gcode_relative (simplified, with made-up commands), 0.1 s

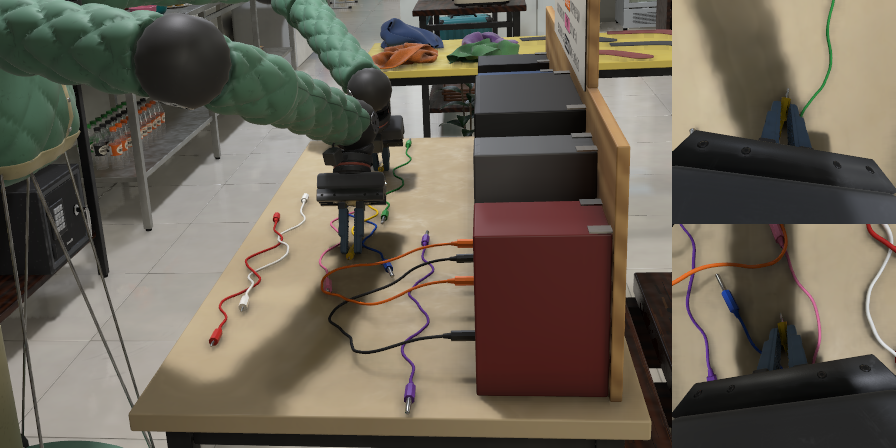R 714 -125 16, 0 -50 -87, -100 0 0, 11. L 712 377 15, 2 50 -87, 100 -3 0, 11. Base. Camera 946 -1605 567, -16 93 -32, 99 15 -7

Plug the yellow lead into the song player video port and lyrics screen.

T1 G91 G1 X-0.1 Y1.1 Z11.3 A-0.1 B0.1 C0.5 S0.0
T2 G91 G1 X0.9 Y-0.7 Z10.9 A0.0 B0.2 C-0.5 S0.0
